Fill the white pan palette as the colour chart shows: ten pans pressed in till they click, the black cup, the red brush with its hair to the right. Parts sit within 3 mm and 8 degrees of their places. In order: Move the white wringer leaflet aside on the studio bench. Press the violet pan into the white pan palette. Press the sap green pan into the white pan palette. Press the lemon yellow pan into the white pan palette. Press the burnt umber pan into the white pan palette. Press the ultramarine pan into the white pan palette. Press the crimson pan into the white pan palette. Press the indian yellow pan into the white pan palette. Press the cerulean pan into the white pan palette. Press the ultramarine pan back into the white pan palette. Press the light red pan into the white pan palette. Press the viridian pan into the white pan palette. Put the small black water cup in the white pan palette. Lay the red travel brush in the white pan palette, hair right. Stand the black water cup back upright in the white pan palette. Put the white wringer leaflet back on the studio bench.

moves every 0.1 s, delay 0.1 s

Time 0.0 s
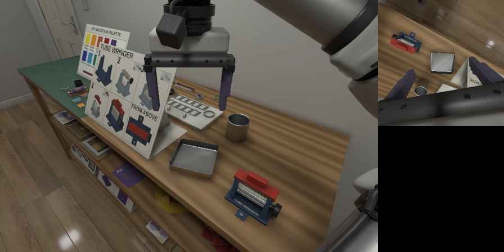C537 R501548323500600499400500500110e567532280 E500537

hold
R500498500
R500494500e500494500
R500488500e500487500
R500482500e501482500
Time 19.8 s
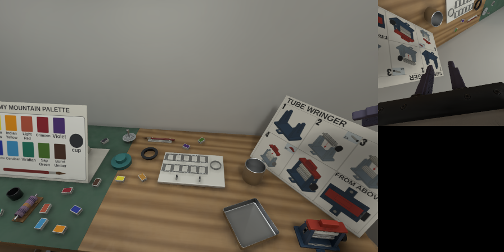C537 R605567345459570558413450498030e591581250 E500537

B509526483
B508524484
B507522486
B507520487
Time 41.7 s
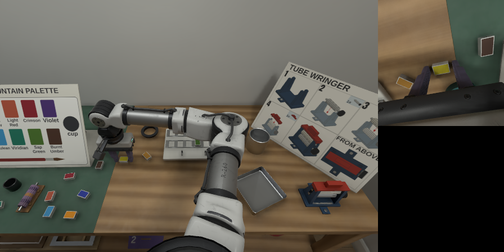C545 R439651351500600500400500500046e527591332 E500545

hold
R500500500500500500464
hold
hold
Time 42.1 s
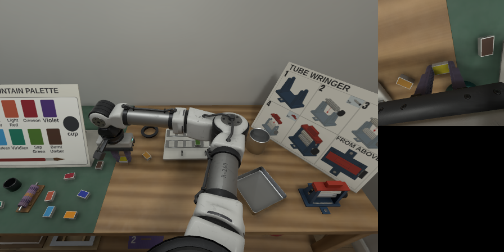C545 R439650351500600500400500500031e527591332 E500545

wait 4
R501489501500501500500
R503477502500504500500e504488500
R513471510500514500500e511484498
R524473518500525500500e518487495
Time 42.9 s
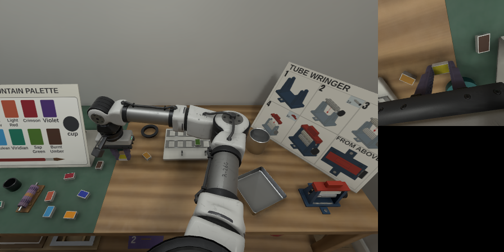C545 R439646351500600500400500502031e528589332 E500545

R531481523500532501500e521492493
R533489524500534500500e522494492
R532495524500534500500e519499492
R531498524500534500500e518499492
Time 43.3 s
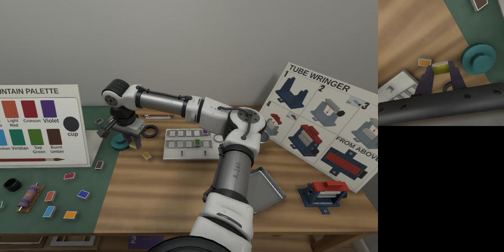C545 R451637360500600500410500544031e536584330 E500545

R531500523501534500500
R531500523501534500500
R532500524500534500500
R533502524500533500500e511500494
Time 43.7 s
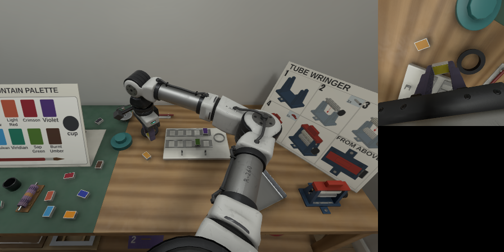C545 R464636370500600500443500582031e543584326 E500545

R534504525500532500500e512499493
R533506524501529500500
R524511518501521500500
R513514510500512499500
